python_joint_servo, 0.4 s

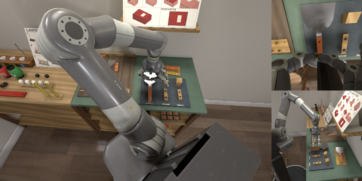R joints -26 39 -89 129 27 71 31, 327 -283 151, 0 0 -100, -77 -64 0, 4, tips 0 -15 158, 30 111 168, 0 12 160, -30 116 164. Torso joints 733. Base. Head -40 56. Camera -5 110 770, 43 -36 -83, -64 -77 0
arm.servo_j([-0.459, 0.677, -1.549, 2.244, 0.466, 1.236, 0.543])
arm.gripper.move(0.004)
arm.move_thumb(0.000, -0.015, 0.158)
arm.move_index(0.030, 0.111, 0.168)
arm.move_middle(0.000, 0.012, 0.160)
arm.move_ring(-0.030, 0.116, 0.164)
torso.move(0.733)
base.move(0.000, 0.000, 0.000)
head.move(-0.690, 0.973)

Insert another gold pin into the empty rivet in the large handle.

arm.servo_j([-0.269, 0.713, -1.309, 2.296, 0.674, 1.033, 0.377])
arm.gripper.move(0.000)
arm.move_thumb(0.000, -0.014, 0.157)
arm.move_middle(0.000, 0.009, 0.159)
arm.move_ring(-0.030, 0.117, 0.164)
